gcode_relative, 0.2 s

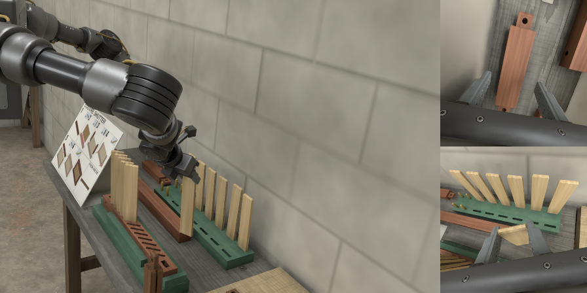R 551 -168 265, 56 44 -70, 62 -78 1, 41. L 582 417 88, 3 -17 -98, -97 -23 1, 72. Base. Camera 214 -1238 790, 34 87 -35, 94 -33 10

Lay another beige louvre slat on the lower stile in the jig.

T1 G91 G1 X-39.9 Y20.7 Z6.9 A-0.3 B0.3 C8.8 S29.7
